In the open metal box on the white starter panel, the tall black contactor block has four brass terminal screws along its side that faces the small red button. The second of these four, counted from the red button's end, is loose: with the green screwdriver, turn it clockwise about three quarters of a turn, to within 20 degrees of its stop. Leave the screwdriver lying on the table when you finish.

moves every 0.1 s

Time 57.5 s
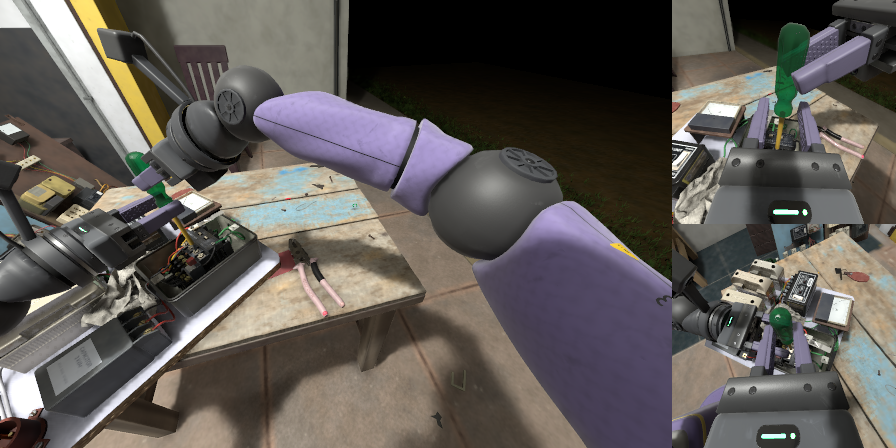C543 R439540313414549512514501599020e530527282 L441550315547500588588500453033e405558219

hold
L500499498
L500499499501500500467
L500499499
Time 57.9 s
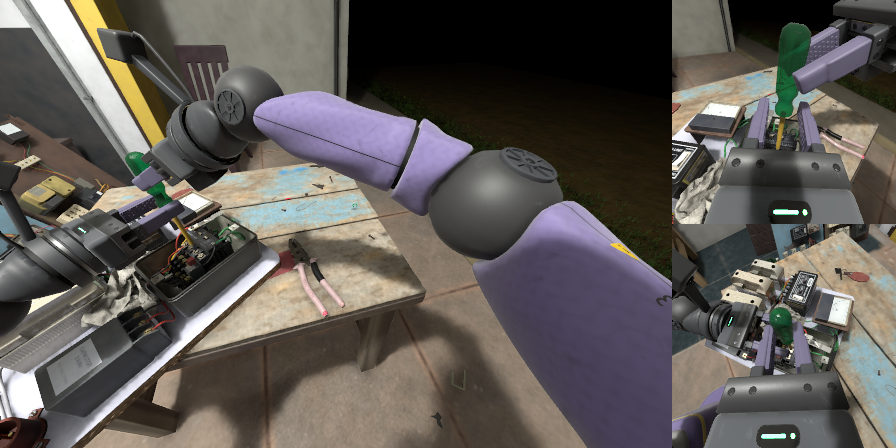C543 R439540313414549512514501599020e530527282 L440550315547499588588500453033e405559219

L500499498500500500500
hold
hold
hold
hold
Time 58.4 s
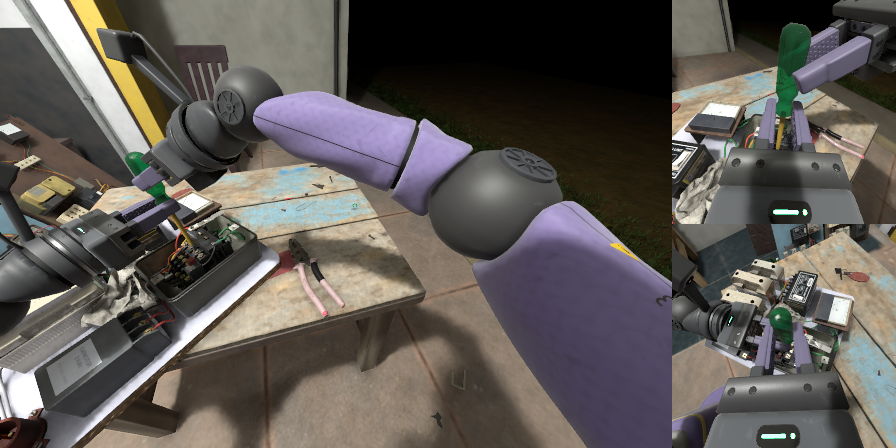C543 R439540313414549512514501599020e530527282 L440550315547500588588500453017e405560219

R501503499499503499500 L500501499500503500500
R501503499499507499500e501493499 L500502499500506500500
R501503499499511499500 L501503499500510500500
R501503499499515499500 L502503499500514500500
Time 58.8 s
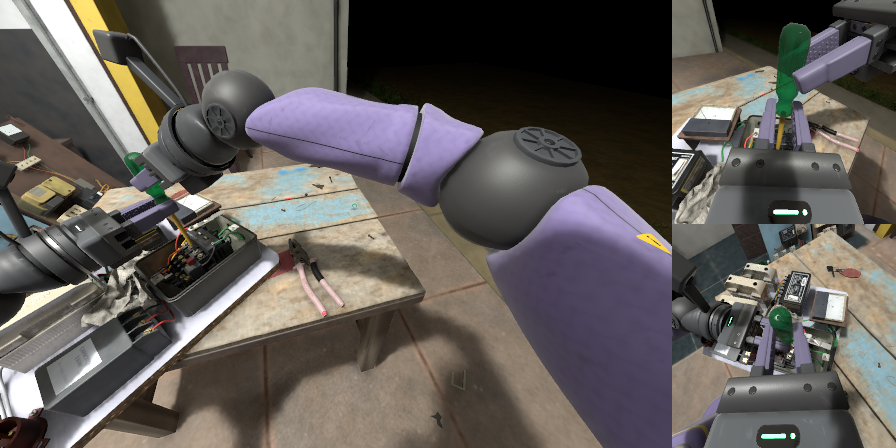C543 R439540313416549523526501597020e530524282 L440550315557499582582500443017e408566222

R501503499499518499500 L502503499499517501500
R502503500498519499500 L502503499499519501500
R502503499498519499500 L503503498499520501500
R502503499499519499500 L503503498500520501500
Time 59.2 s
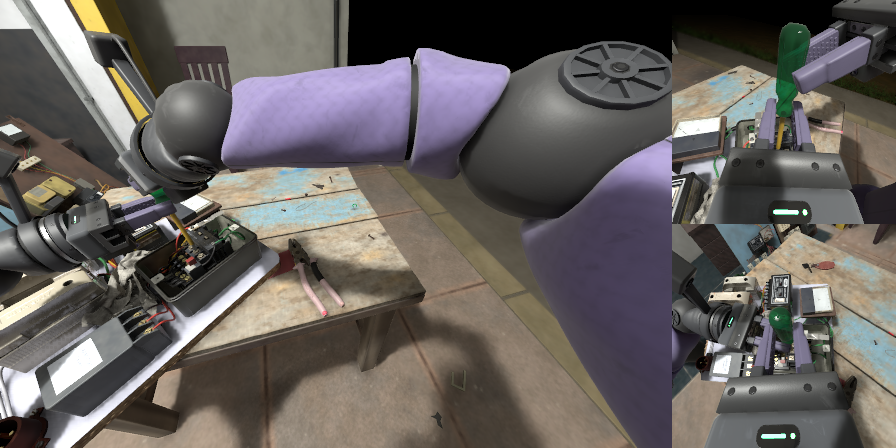C543 R439540313423549542549502587020e529513278 L440550315575499566566500425017e411569231

R502503499499519499500e487487490 L502503498500519501500
R502503499499518499500 L502503498499518501500
R502503499499514499500 L502503498499515502500
R502503499498511499500 L502503498499511502500
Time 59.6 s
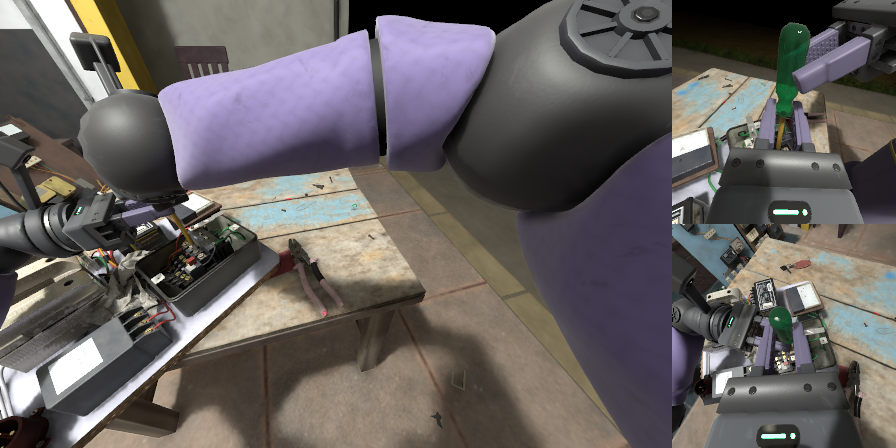C543 R435538313437548560570501572020e521507274 L438548314590498545545500410017e411565240

L502503498499507502500
hold
R502503498499501499500
hold
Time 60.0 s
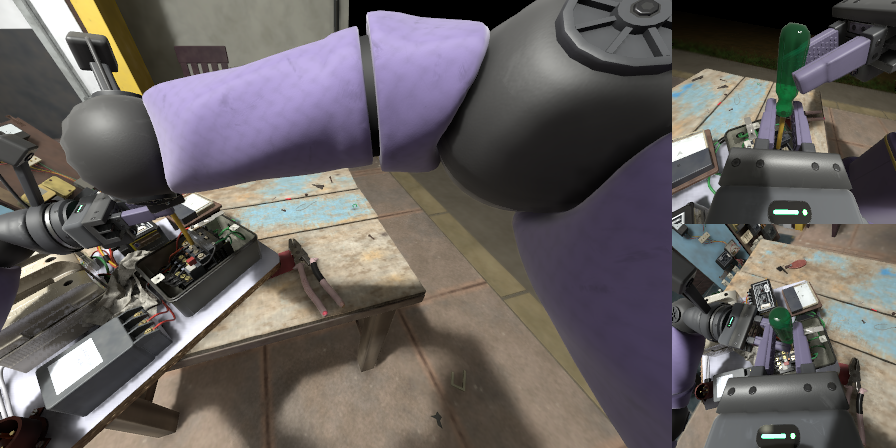C543 R436538313438548562572501570020e520507274 L438548314591499542542500409017e411564242

hold
R501501499498493499500 L501501499499494501500
R501500499498487499500 L501500500499487501528
R502499498499491500500 L501499499500491501500
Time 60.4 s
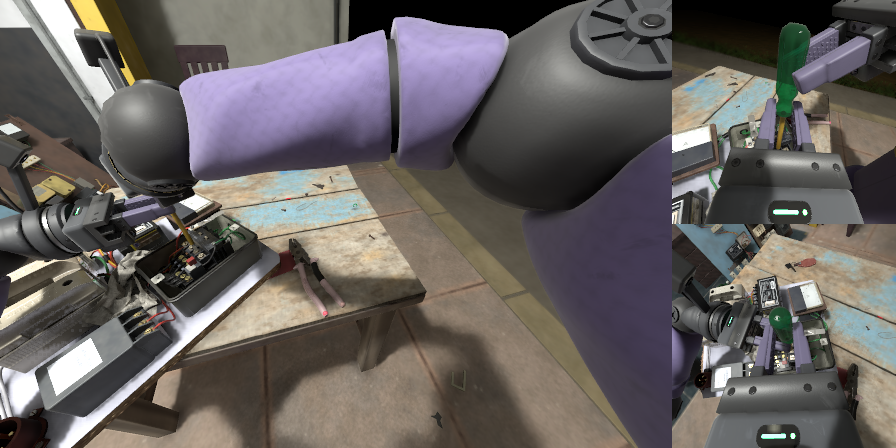C543 R439540313432549554563501578020e526509275 L441550314585500552552499415018e413567238

hold
L501499497
hold
hold
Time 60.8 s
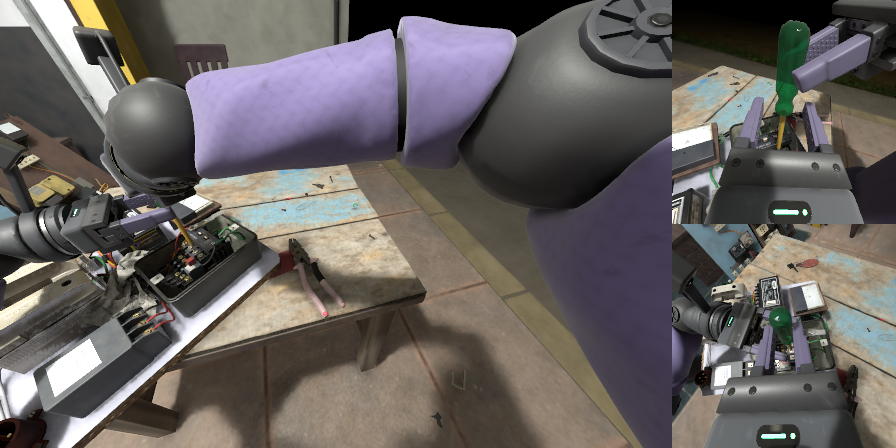C543 R439539313432549554562502578020e527509275 L441550314585500552552500415045e413567236

L501499498500500501500
R501497499 L497500496498501504500
R501493499 L493501494496502507509
R501490499 L490501492495503510500
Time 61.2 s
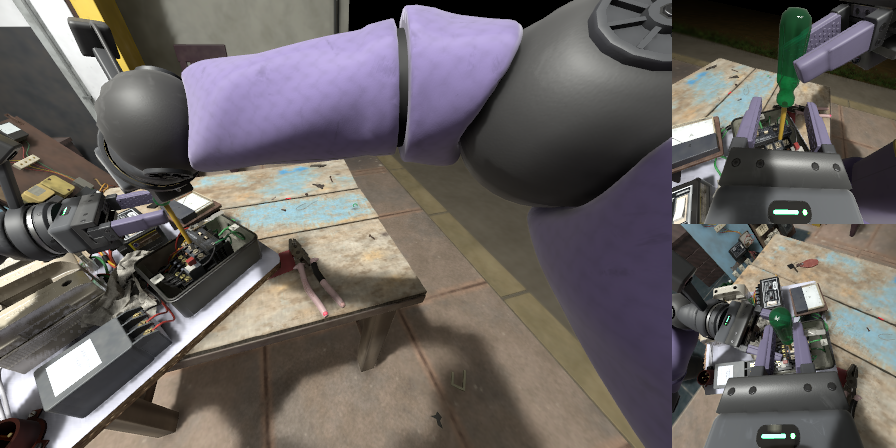C543 R439538313432550553562502578020e527509275 L439550312586508550551500414054e411565236

R502489499 L490502492493503513506
R502489498 L492502494492503513500
R501489498 L495501495493503512500
R501489499e497498498 L497501497495503510500
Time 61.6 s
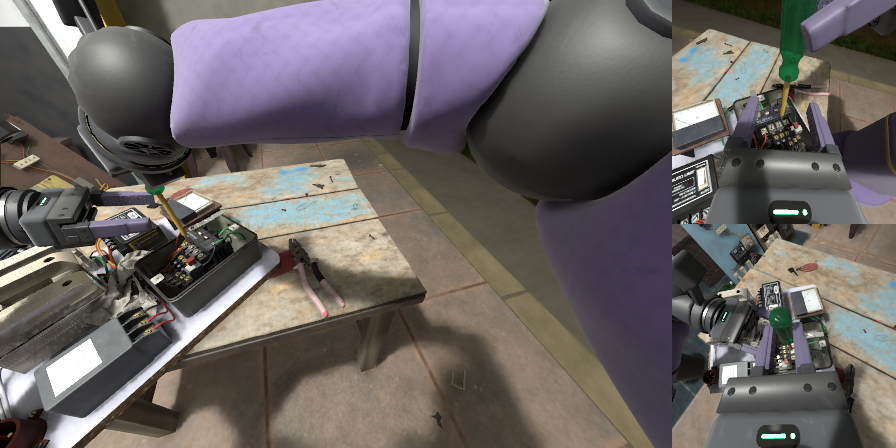C543 R439533313432550553563502578020e527507274 L435551310585529544546500411055e409558238

R501491499e497498498 L499500499497502507500
R502493499 L500500499498501504500
R502495499
R501496499
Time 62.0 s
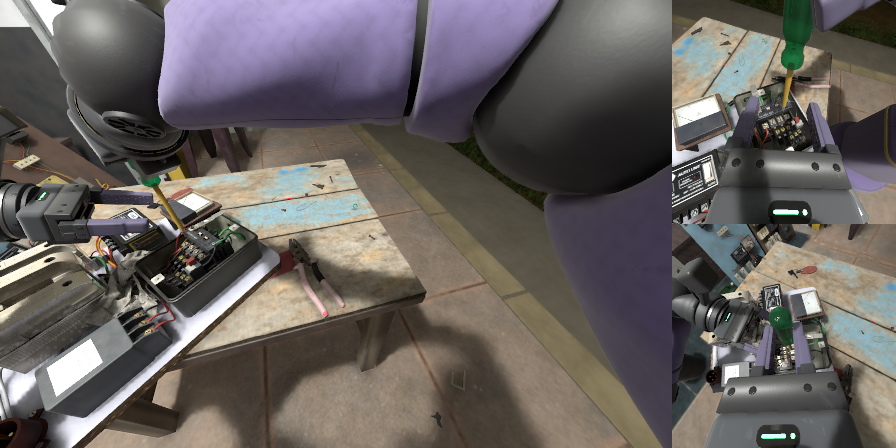C543 R436529312432550553562502578020e524504273 L432550310584534542545500411055e405554239

hold
hold
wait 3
R501500499 L502500499
hold
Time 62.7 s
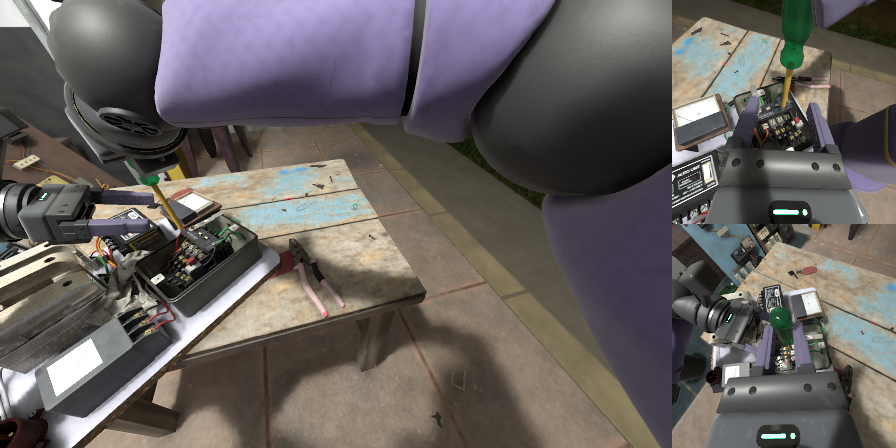C543 R436528312432550553562502578020e523504273 L432550310584534542545500411055e405554239

hold
L502499498
hold
R502500499501499500500 L500498498
R504500499504498500500 L496495496
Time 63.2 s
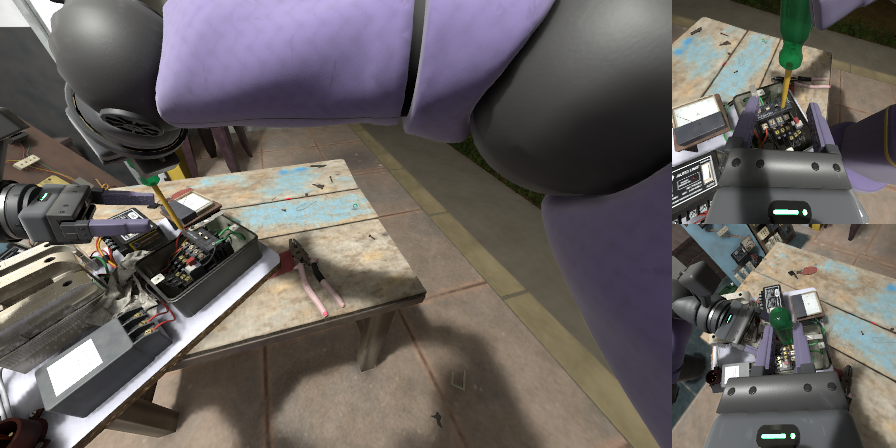C543 R436528312431550553562502578020e523504273 L432550310584534542545500411055e405554239

R506500499508498499500 L491491494
R509500499512497498500 L486487491
R511501499515495498500 L483485489
R513503499517494498500 L483484489
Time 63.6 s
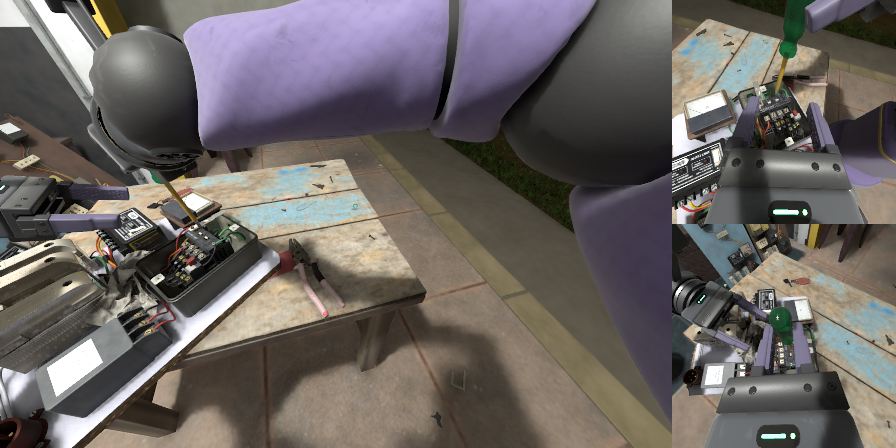C543 R439529313429541557557486581020e528503273 L426545307584534542545500411055e404551238

R514505499517494498500 L485486490
R516506499517494497500 L489489492
R517508499517493497500 L493492494
R518509499517492497500 L497495496
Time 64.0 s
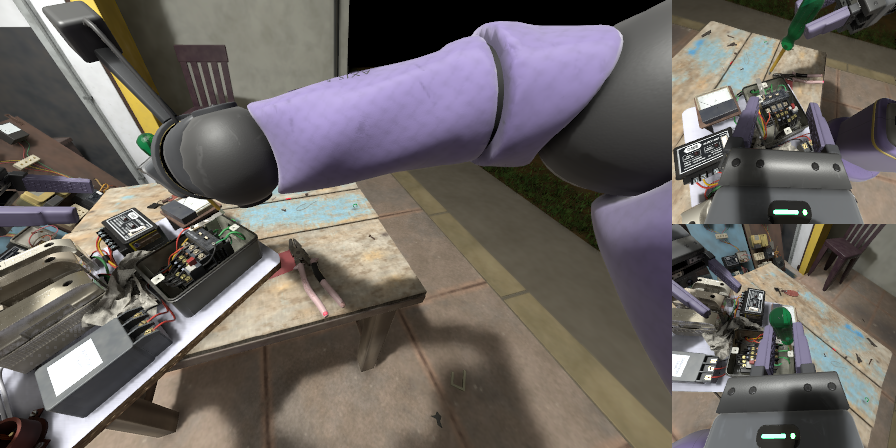C543 R445531313426530559550466580020e536507277 L420540304584534542545500411055e403547238

R519509500517493497500e520517508
R520510500517493497500e520519507
R520511499517492497500e522521506
R521513500517492496500
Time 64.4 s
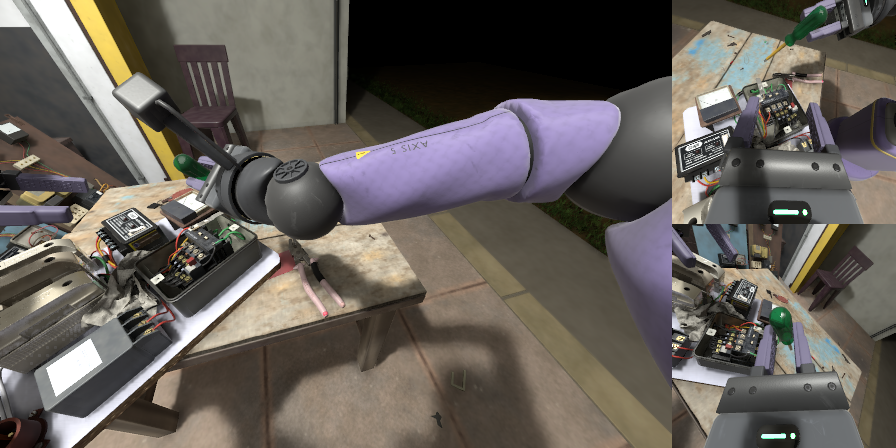C543 R457538313419517556537442572020e550517280 L423542304584534542545500411055e406549238

R522513500517492496500
R522514499517492496500
R523514500517492495500
R523514500516492494500
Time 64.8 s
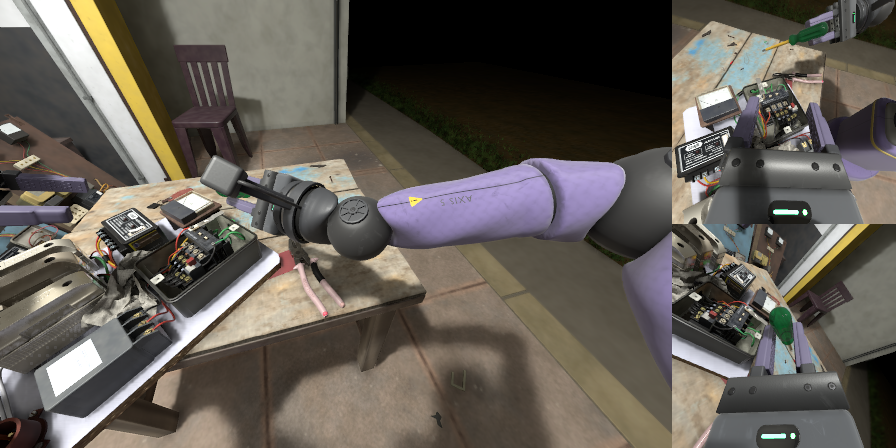C543 R466545314414509549525423558020e561527280 L422542304584534542545500411055e406549238

R523515500516492494500
R523516500516492494500
R524516500515492493500
R523515500515492493500
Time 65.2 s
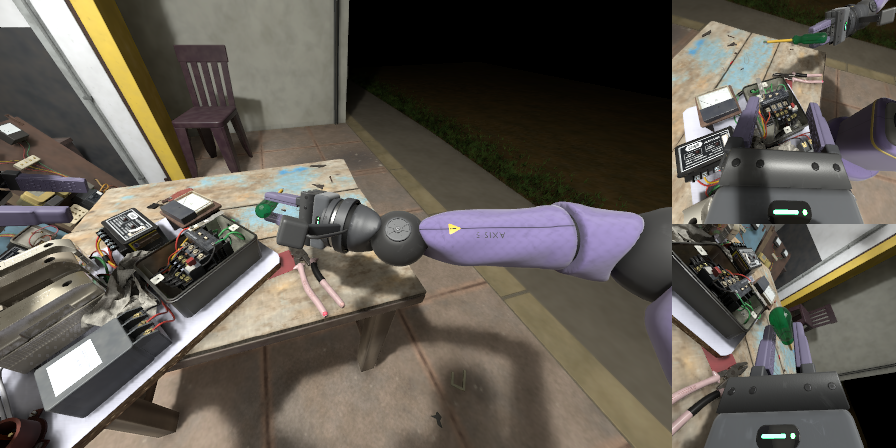C543 R475552314409507541512410543020e572537276 L422542304584534542545500411055e406549238

R523515500515492492500
R522516501515492491500
R522516501515492491500
R521516500514493491500
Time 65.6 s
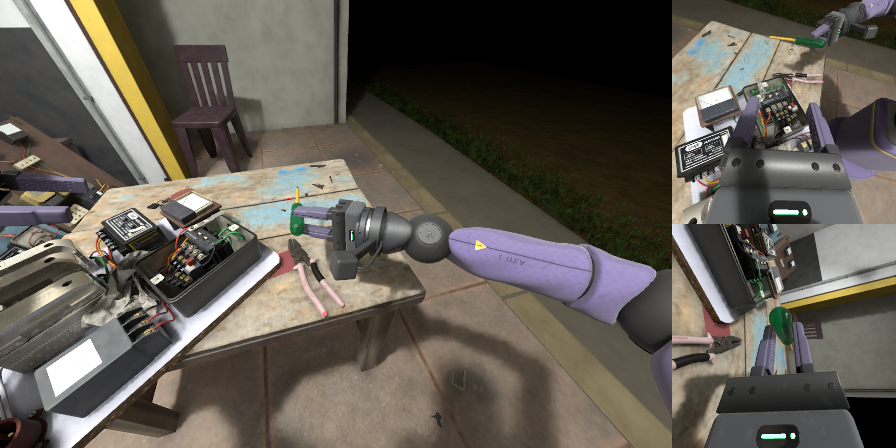C543 R483558314406512531494402518020e575549269 L419540304584534542545500411055e403547238

R520515500514493490500
R519514500513492489500
R519514500513492489500
R518513500513492489500
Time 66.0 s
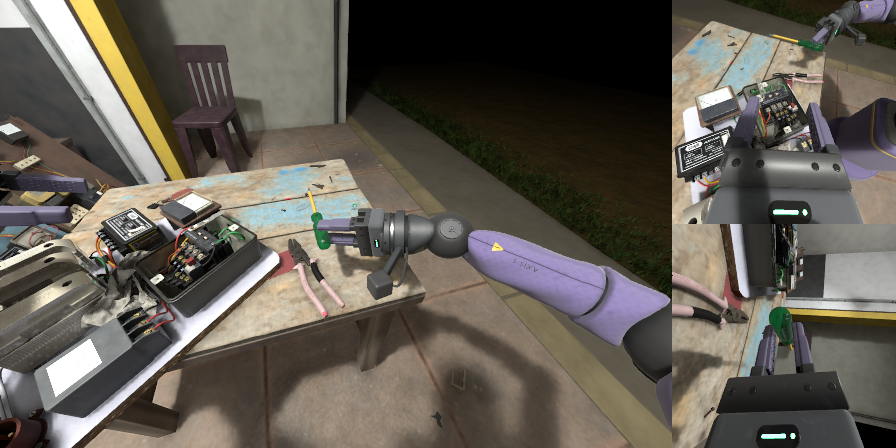C543 R492565315405522523477403496020e578553265 L419540304584534542545500411055e403547238

R517512501512492488500
R516512501511493487500
R515512501512493487500
R514511500512492487500
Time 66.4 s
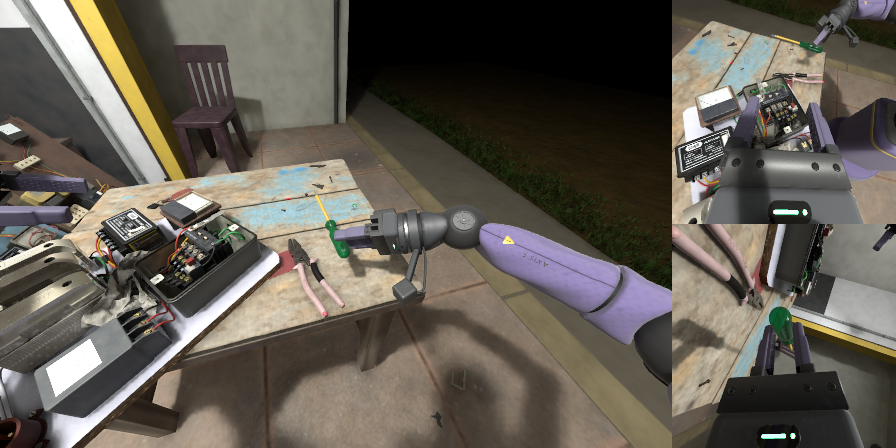C543 R499571316408536518461411475020e579552264 L419540304584534542545500411055e403547238

R513510500511492487500
R513510501510493487500
R512509501511493486500
R511508501511493486500
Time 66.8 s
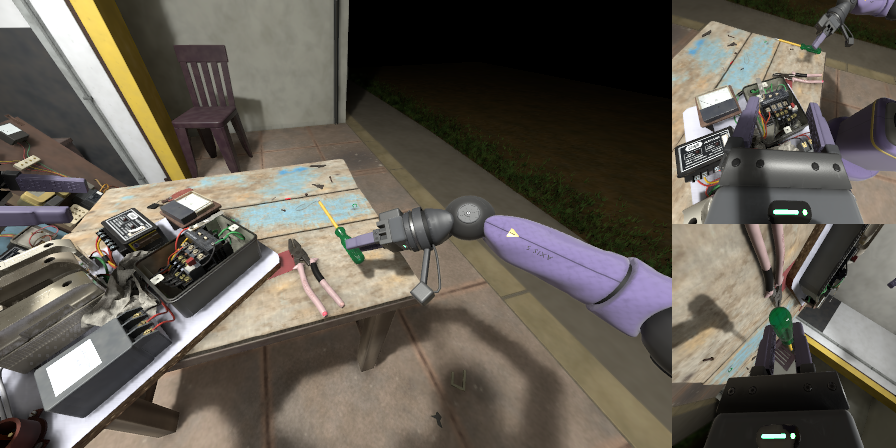C543 R507577317416552515448427456020e583552265 L422542304584534542545500411055e406549238

R511508500510493486500
R510507500510493486500
R509507500510493486500
R508506500510493486500
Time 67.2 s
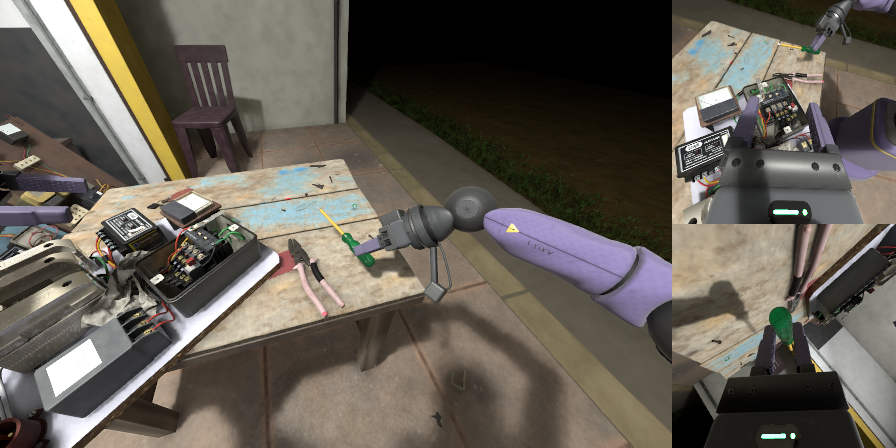C543 R508579317427566515440447440020e579547266 L419540304584534542545500411055e403547238

R508506500510493486500
R507505500510494485500
R506504500510494485500
R505503501510494486500
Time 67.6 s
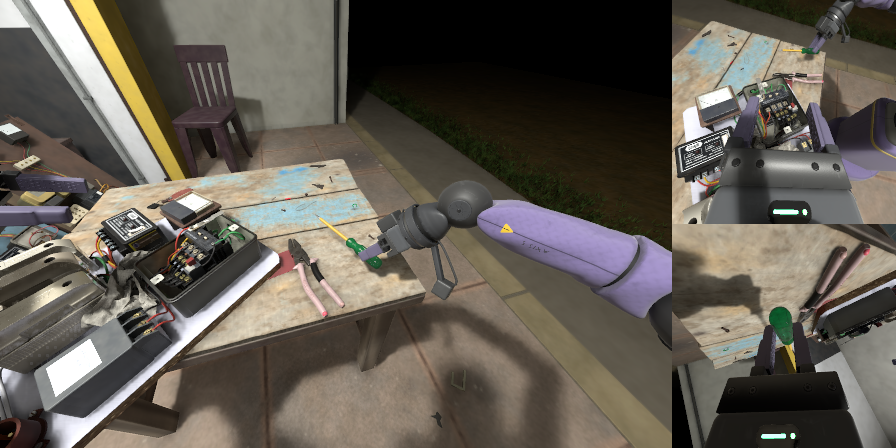C543 R514584318441579520437471428020e582546268 L422542304584534542545500411055e406549238

R505503501509495488500
R504502500507496490500
R503501499505497493500
R501500499503498496500
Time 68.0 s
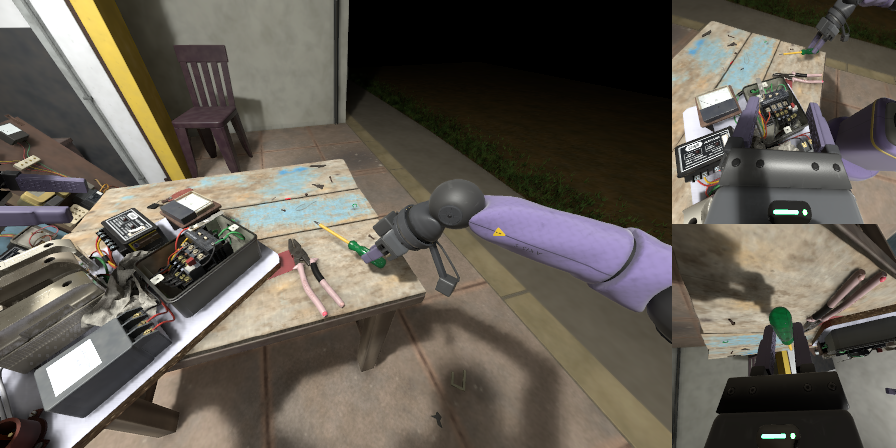C543 R513583318453584525439489421020e578543269 L419540304584534542545500411055e403547238

hold
hold
hold
R501505498502500499500
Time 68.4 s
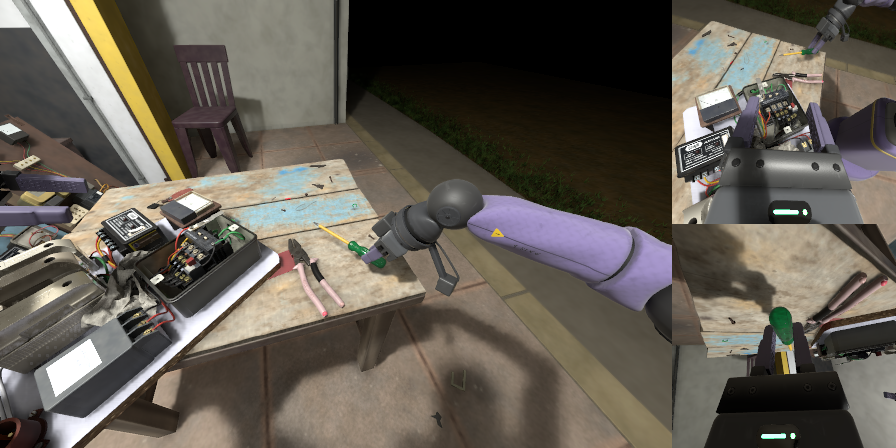C543 R516586319454585526439491421020e581545269 L422542304584534542545500411055e406549238

R502511498503499496500
R502515498504498495500
R501517498504499496500
R501514498502499497500
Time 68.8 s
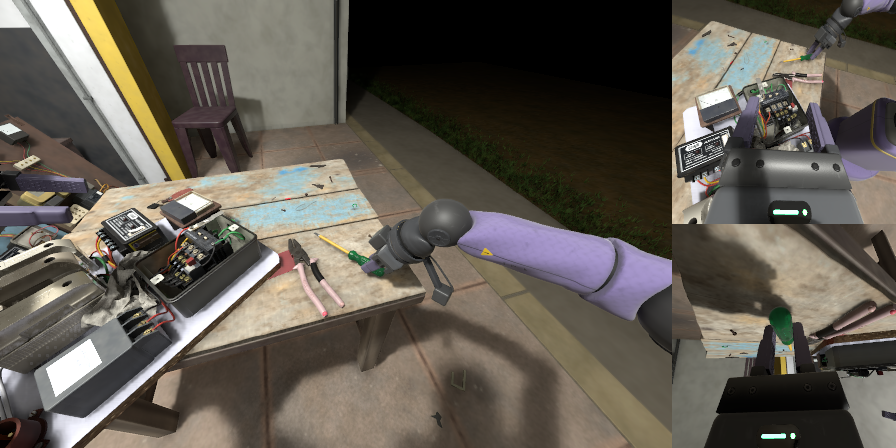C543 R516593318459586530441499420020e580547269 L422542304584534542545500411055e406549238

R501509499
R500505499500500500500
hold
hold
R500501499500500501526
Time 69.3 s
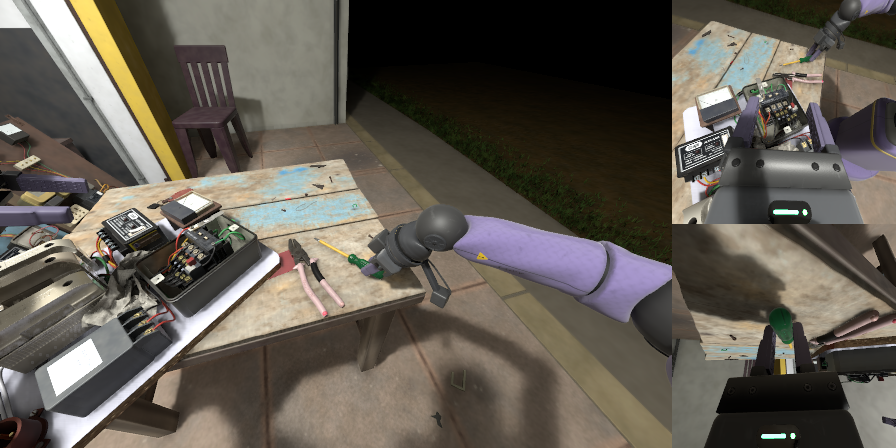C543 R513592318460587530441500419020e577546269 L419540304584534542545500411055e403547238

hold
hold
hold
hold
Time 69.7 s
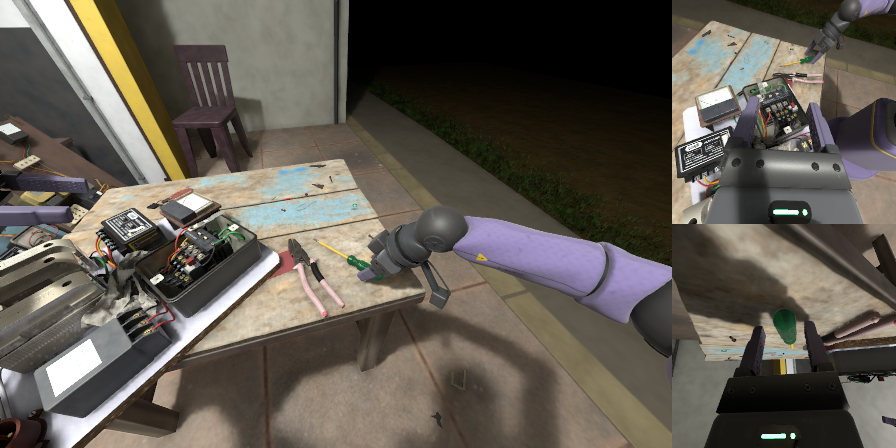C543 R516595318459586530441500419045e580548269 L422542304584534542545500411055e406549239

L501499498
R501498498
R501491498
R502482498
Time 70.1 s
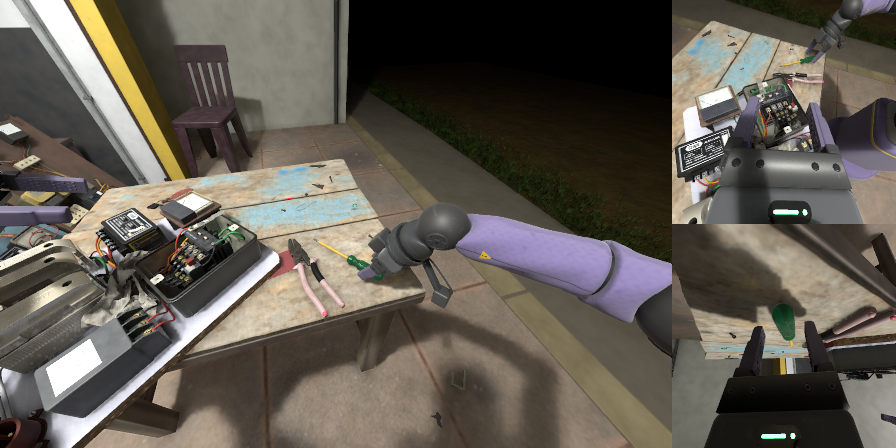C543 R516592318459586530441500419046e580547269 L422542304584534542545500411055e406549239

R503473498
R505468496
R507468494
R508471494
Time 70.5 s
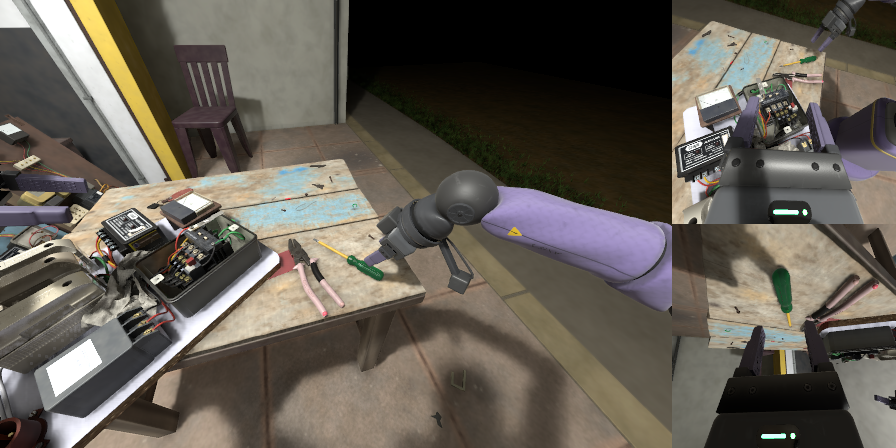C543 R516577316459586530441500419046e579540267 L419540304584534542545500411055e403547238

R507477495
R505485496
R503492497
hold
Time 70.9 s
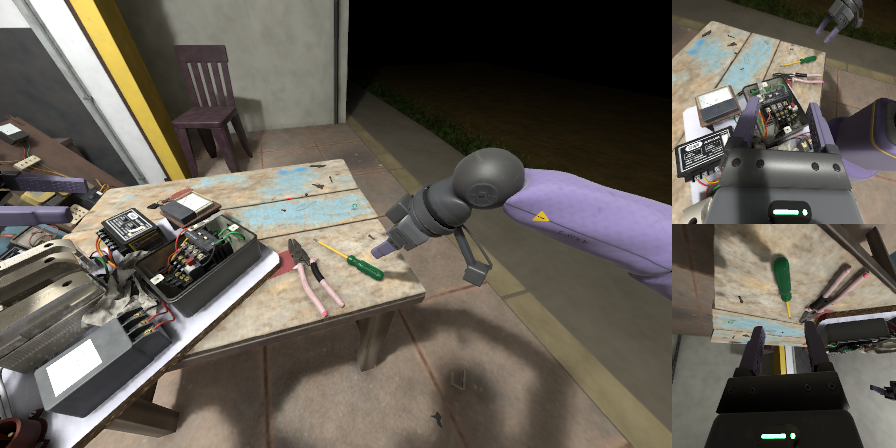C543 R517571315459586530441500419046e581538266 L419540304584534542545500411055e403547238

hold
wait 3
R500500500
hold
R500499499
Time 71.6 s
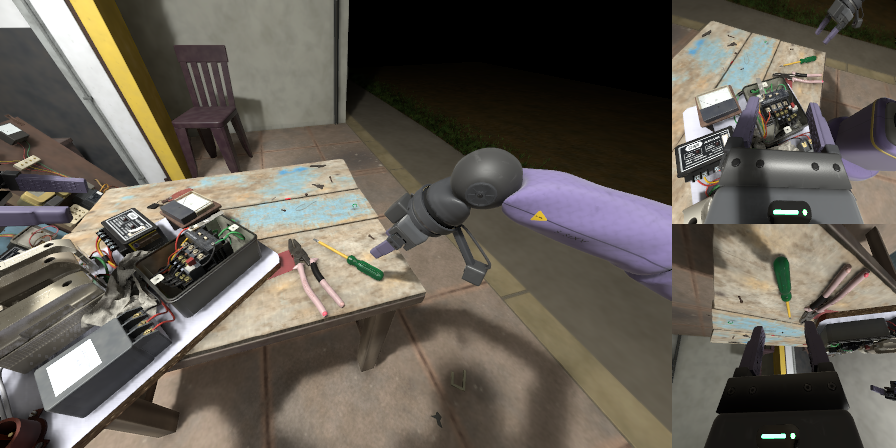C543 R517572315459586530441500419046e581538266 L419540304584534542545500411055e403547238

hold
hold
hold
hold
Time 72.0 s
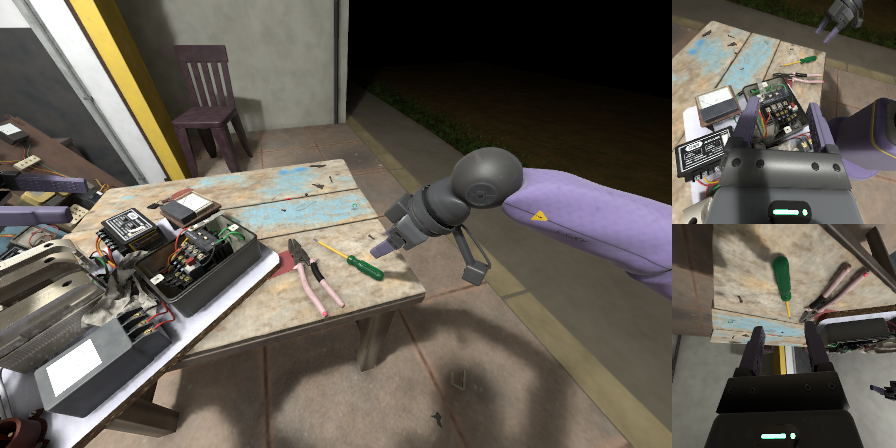C543 R517572315459586530441500419046e581538266 L419540304584534542545500411055e403547238

hold
hold
hold
hold
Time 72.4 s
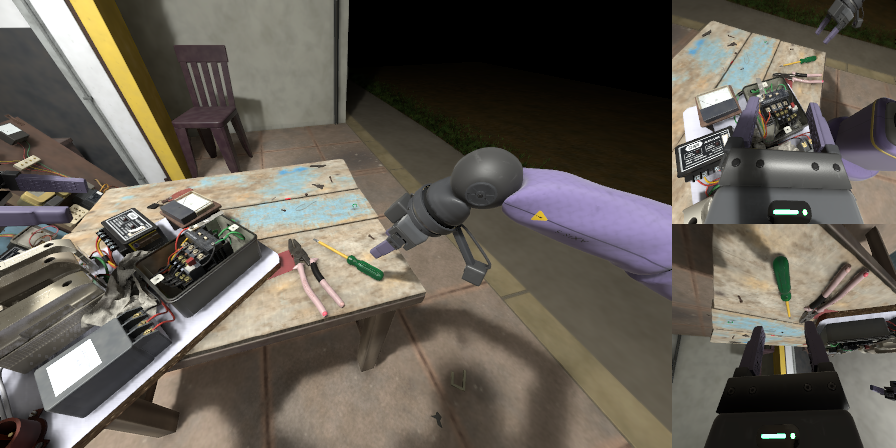C543 R517572315459586530441500419046e581538266 L419540304584534542545500411055e403547238

done
